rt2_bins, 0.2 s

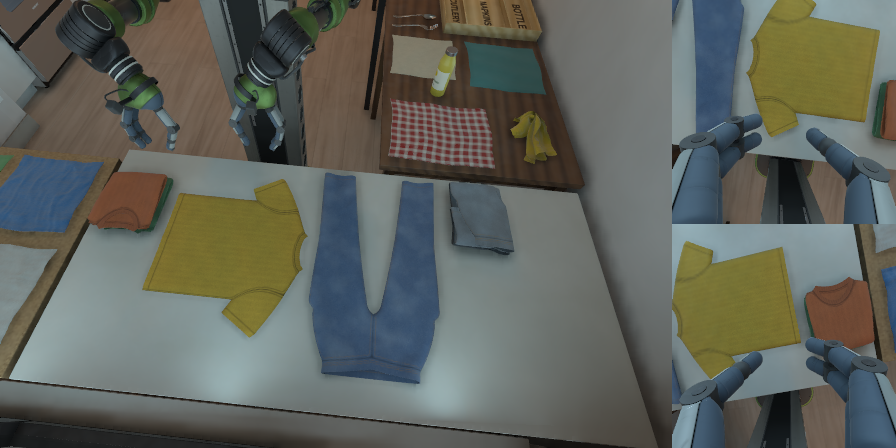R 350 -120 242, 30 0 -95, -8 -100 -2, 47, tips 0 -33 146, 12 32 147, -12 32 147. L 311 117 243, 30 0 -95, 8 -100 2, 48, tips 0 33 145, 12 -32 146, -12 -32 146. Base. Camera 838 344 838, -48 -3 -88, -12 99 3

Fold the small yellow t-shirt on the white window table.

0 128 128 128 128 128 128 160 128 128 128 128 128 128 128 128 128 128 128 128 128 128 128 158 128 128 128 128 128 128 128 128 128 140 130 131
